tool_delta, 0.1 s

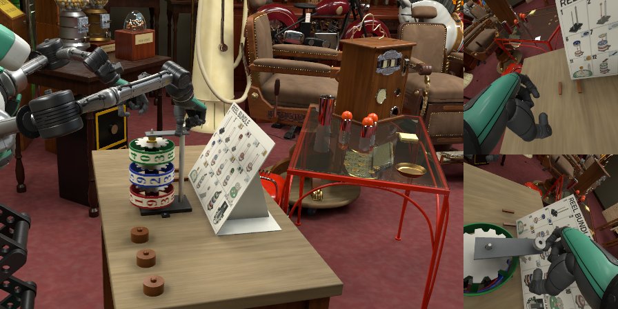R -108 496 1469, 0 100 0, 32 0 95, 22, tips 16 21 106, 16 74 108, 7 43 74, -10 40 66, -22 39 59. L -293 525 1708, 12 99 -13, -75 0 -66, 18, tips 17 -23 107, 17 -70 108, 6 -43 74, -10 -41 66, -21 -39 59. Base. Camera 736, 2 35 94, 100 -5 0

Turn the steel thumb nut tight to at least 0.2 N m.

R506488499500500500499t500500500i500497499m500500499r500500499l500500500 L500501500500500500501t501501500i500500500m500500500r500500500l500500500 B500500500
